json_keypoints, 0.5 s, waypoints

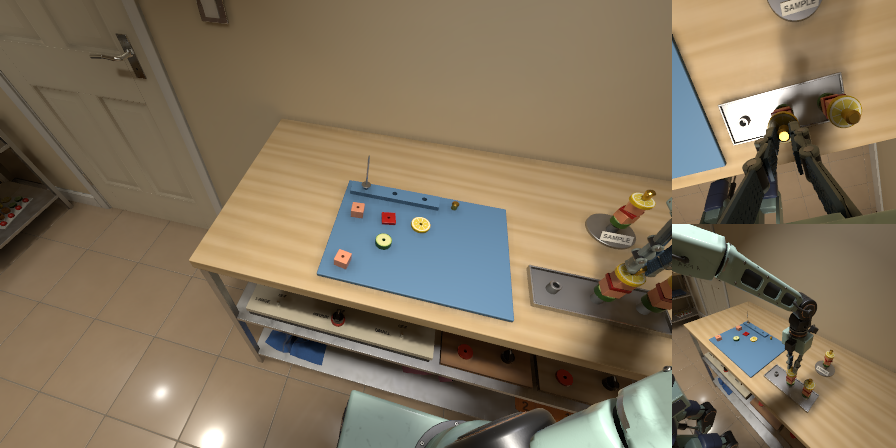R 452 -297 154, 0 0 -100, 3 -100 0, 17. Base. Camera -7 156 659, 60 18 -78, 28 -96 0
{"arm": {"points": [451.7, -297.0, 273.7, 451.2, -278.6, 153.7, 452.1, -315.8, 153.7]}, "base": [0.0, 0.0, 0.000]}

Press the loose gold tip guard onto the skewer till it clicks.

{"arm": {"points": [451.4, -296.9, 276.9, 451.3, -287.2, 156.9, 451.8, -307.2, 157.0]}, "base": [-0.1, -0.1, 0.000]}
